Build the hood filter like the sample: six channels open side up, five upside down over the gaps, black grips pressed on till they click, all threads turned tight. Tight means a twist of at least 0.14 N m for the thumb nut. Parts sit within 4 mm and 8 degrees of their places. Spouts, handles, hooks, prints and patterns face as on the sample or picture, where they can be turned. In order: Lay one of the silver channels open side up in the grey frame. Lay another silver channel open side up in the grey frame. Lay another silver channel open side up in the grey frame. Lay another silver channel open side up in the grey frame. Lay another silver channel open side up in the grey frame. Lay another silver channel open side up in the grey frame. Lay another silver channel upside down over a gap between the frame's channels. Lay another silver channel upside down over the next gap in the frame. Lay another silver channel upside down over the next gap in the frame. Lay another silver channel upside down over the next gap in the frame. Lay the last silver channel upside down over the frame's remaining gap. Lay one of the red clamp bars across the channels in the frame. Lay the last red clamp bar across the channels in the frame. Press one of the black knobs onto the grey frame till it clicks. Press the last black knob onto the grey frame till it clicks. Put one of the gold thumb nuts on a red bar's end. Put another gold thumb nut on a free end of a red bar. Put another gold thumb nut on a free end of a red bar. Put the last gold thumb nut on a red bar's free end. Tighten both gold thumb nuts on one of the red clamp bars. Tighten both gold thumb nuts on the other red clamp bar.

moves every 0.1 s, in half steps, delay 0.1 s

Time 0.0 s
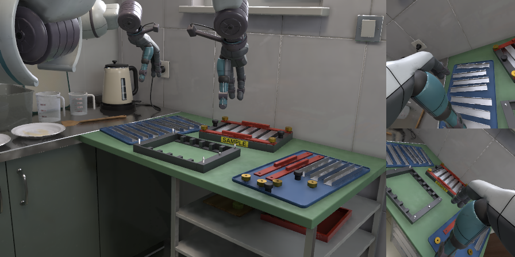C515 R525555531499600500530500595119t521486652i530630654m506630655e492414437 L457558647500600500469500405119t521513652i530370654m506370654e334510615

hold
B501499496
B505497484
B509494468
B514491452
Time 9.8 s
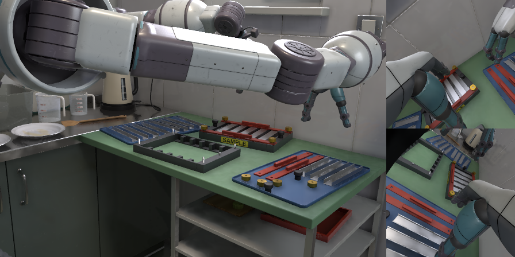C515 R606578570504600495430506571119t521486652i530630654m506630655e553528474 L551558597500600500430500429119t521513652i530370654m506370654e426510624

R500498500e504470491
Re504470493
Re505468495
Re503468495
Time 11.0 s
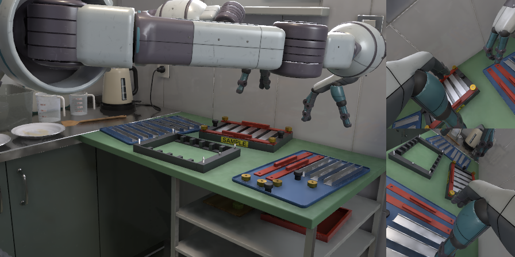C515 R606578570504600496430506571119t521486652i530630654m506630655e555516472 L551558597500600500430500429119t521513652i530370654m506370654e426510624

R498502501t500504501i500496501m500495500 L483500521t500496501i500504501m500505500
R498504501t500508501i500492501m500492500 L470500542t500492501i500508501m500508500
R499506502t500510501i500490501m500489500 L460500557498500501500t500490501i500510501m500511500
R501508502t500511500i500489500m500489500 L454500567t500489500i500511500m500511500e442498531
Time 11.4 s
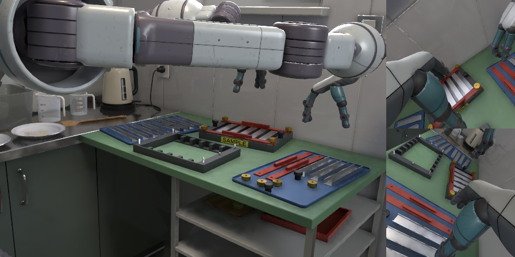C515 R606579570504600496430506571111t522492653i530623655m506624654e555516472 L547558603500600500430500429111t522508653i530377655m506376654e422510626

R499512502t500511500i500490500m500489500 L452500567t500489500i500510500m500511500e438496532
R498514501t500511500i500490500m500489500 L452500567499502502500t500489500i500510500m500511500e438498530
R500516500t500511500i500490500m500489500 L450502568t500489500i500510500m500511500e439504525
R502512501t500511500i500489500m500489500 L452496567t500489500i500511500m500511500e440500523
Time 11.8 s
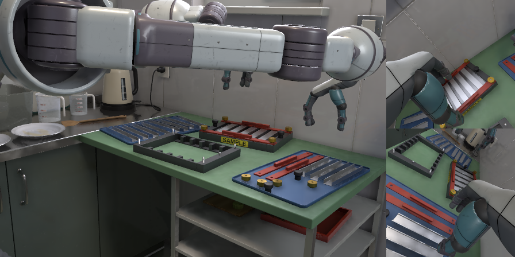C515 R606581570504600496430506571085t522506653i530610655m506611654e555517472 L537558616498600499429498429084t522494653i530390655m506390654e410511633

R499514502t500512500i500489500m500489500 L452498567t500488500i500511500m500511500e439500521
R498522499t500511500i500489500m500488500 L450506568t500489500i500511500m500512500e441504521
R501516502t500510500i500489500m500488500 L452500567498500501500t500490500i500511500m500512500e441502519
R500518500t500509500i500489500m500488500 L452508565t500491500i500511500m500512500e442506516
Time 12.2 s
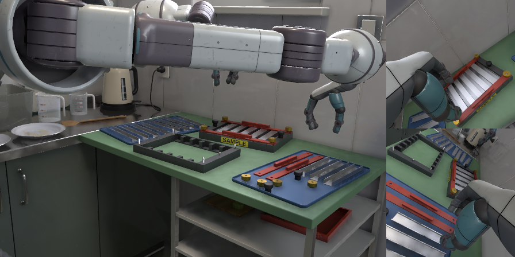C515 R606585570504600496430506571054t522520653i530595655m506594655e555519473 L526558631498600499429498429053t522480653i530405655m506406655e395511638

R500518500t500509500i500489500m500489500 L454516565t500491500i500511500m500511500e444510514
R500514500t500509500i500489500m500489500 L456528564500502500500t500491500i500511500m500511500e449512512
R500518500t500509500i500489500m500489500 L457538562t500491500i500511500m500511500
R500516500t500510500i500489500m500489500 L458540559t500490500i500511500m500511500
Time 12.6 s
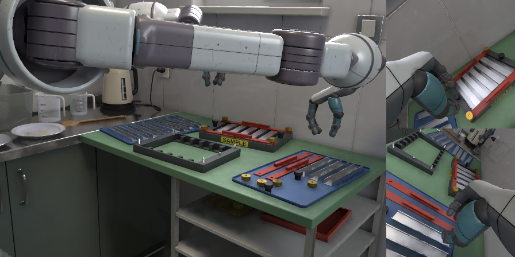C515 R606588570504600496430506571030t522531653i530581655m506581655e554521473 L517563644498600498429497430030t522469653i530419655m506419655e384514640

R502514501t500510500i500493500m500495500 L460538559498500501500t500490500i500507500m500505500
R500516500t500511500i500494500m500495500 L458542557499500502500t500489500i500506500m500505500
R500518500t500503499i500495499m500497499 L458542557t500493498i500508498m500504499e457512504
R499518498t501513496i500487496m500492498 L458540559t499500500i500503500m500502500e457508504
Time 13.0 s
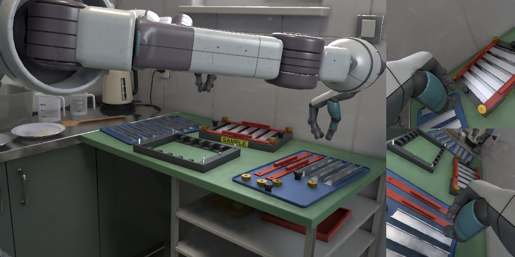C515 R606591571504600496430506571012t522541653i530574655m506574655e554522474 L510570654497600497429496430012t522459653i530427655m506426655e378517641

R500518500t500501500i500499500m500498500 L457540560500500500500t499500500m500501500
R500520500500498500500t500503500i500499500m500499500 L456544558t500497499i500502499m500501499
R501516502t501509497i500496498m500498499 L458540559498500501500t502484495i500510496m500506498
R500516500t499498501i500503501m500502501 L460540559t500498500i500499500m500501500
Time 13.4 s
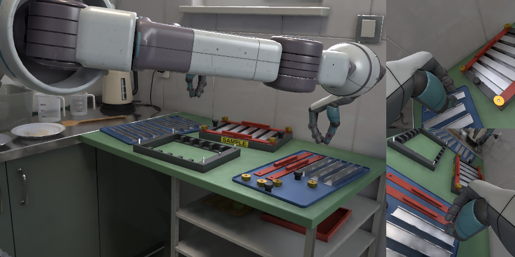C515 R606595571504600496429506571004t522545652i530569654m506570654e554524475 L501578666497600497428496430006t521456652i530431654m506428654e369520642

R499518498t499497501i500504501m500502501 L458542557t500498500i500501500m500501500e469510500
R500516500 L458540557500502500500t500499500e471508500
R500516500 L458540559t500503502i500497501m500498501e473508499
R500516500 L458540559
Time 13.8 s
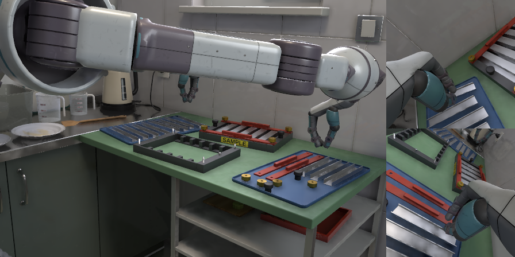C515 R606598570504600496429506570007t521545653i530571655m506572655e553525475 L493586678496600496428494431000t522451651i530433653m506430654e363522642

R498518501 L458542557500500500500
R500514500 L458540557t500502500
R500512500 L461542553
R500510500 L471544539501500502500
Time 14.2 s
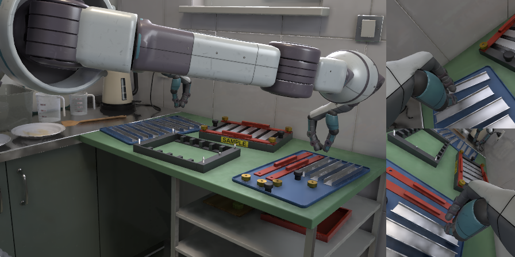C515 R606601570504600496429506570007t521544653i530572655m506572655e553527476 L484595689496600496428494431006t521455653i530429655m506429655e358525641

R500508500 L482544526
L493534510
R502504499 L499522504500500500500e502502499
L502510499
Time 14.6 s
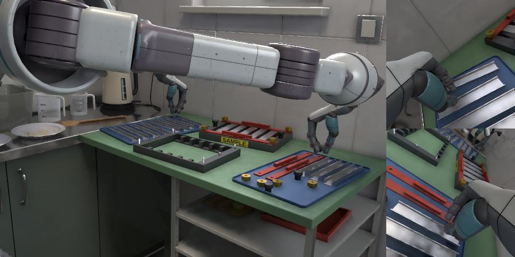C515 R606602571504600496429506570007t521544653i530572655m506572655e553528476 L481603694495600496428493431007t521456653i530429655m506429655e357528641

hold
hold
L490510509
L480522516499500498500
L482534516
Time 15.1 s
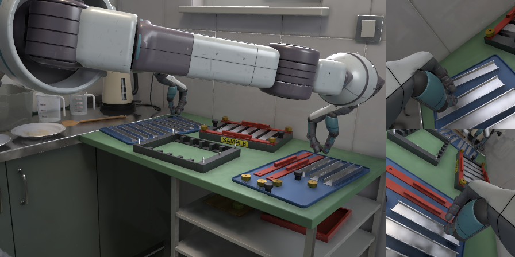C515 R606603571504600496429506570007t521544653i530572655m506572655e553528477 L480604694495600496428493431007t521456653i530429655m506429655e357528641

L491536507
L500530500
L502520499
hold
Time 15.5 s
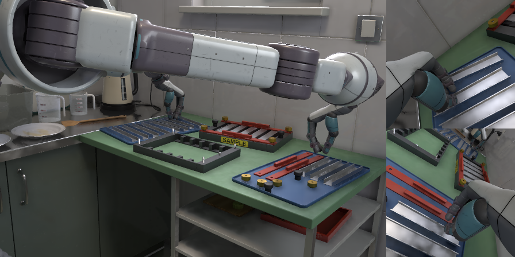C515 R606603571504600496429506570007t521544653i530572655m506572655e553528477 L478610696496600495428493431007t521456653i530429655m506429655e356531640

L500504500
hold
hold
hold
Lt500497500i500504500m500504500
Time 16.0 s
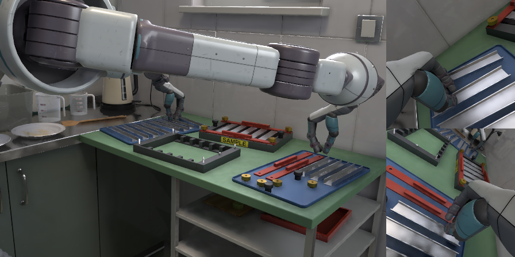C515 R606603571504600496429506570007t521544653i530572655m506572655e553528477 L478612696496600495428494431007t521456653i530429655m506429655e356532640

Lt500495500i500505500m500505500
Li500506500m500505500
Lt500496500i500504500m500504500
L500488500t500497499i500503499m500501499
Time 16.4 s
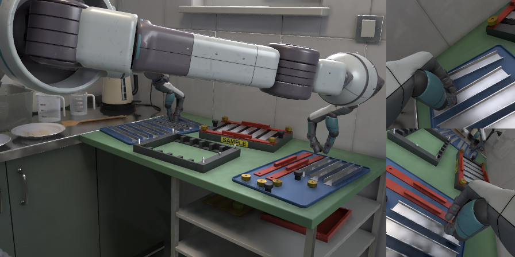C515 R606603571504600496429506570007t521544653i530572655m506572655e553528477 L478612696496600495428494431000t521453653i530433655m506433655e356532640

L500470500t501490497i500507497m500503498
L500444500t502484494i499510495m500505497e493474504
L499420498t502483493i499511495e489462505
L500412484500508500500t502483494i499511496m500506498
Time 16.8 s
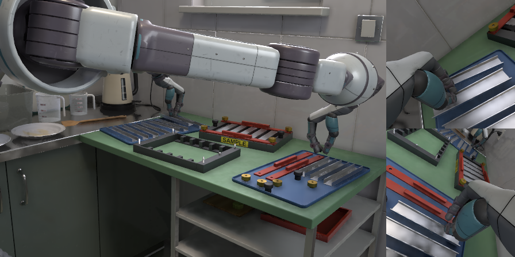C515 R606603571504600496429506570007t521544653i530572655m506572655e553528477 L478604696496600495428494431000t522451653i530434654m506434654e356530640

L499426461501518498500m501506497
L502454439501530496500
L500480427500536494500
L501496421500540494500
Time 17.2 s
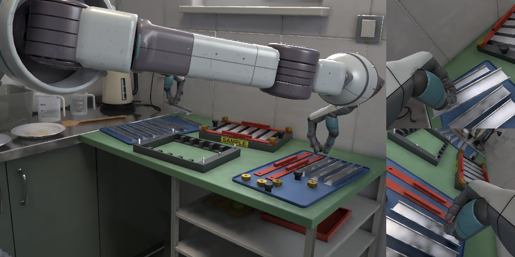C515 R606603571504600496429506570007t521544653i530572655m506572655e553528477 L478591688497600497418496442000t521451653i529435655m506434654e350524641

L502502418500542494500e465500495
L502500418498542494500
L502500418498542494500
L502502418498540492500
